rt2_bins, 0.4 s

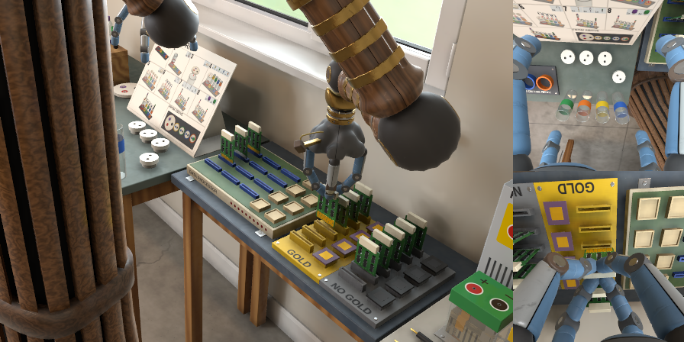R 492 -276 107, 1 1 -100, 91 41 1, 9, tips 0 -15 177, 12 -5 175, -1 13 176, -13 3 176. L 597 345 297, 3 2 -100, 49 -87 0, 195, tips 0 110 179, 110 0 179, 0 -110 179, -110 0 179. Base. Camera -545 -709 791, 74 45 -50, 55 -84 5

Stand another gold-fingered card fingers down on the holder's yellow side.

0 127 125 125 128 128 128 255 127 128 128 128 130 128 128 128 128 129 126 127 128 128 128 128 128 128 0 128 128 128 128 128 128 128 128 128 128 128 128 128 128 128
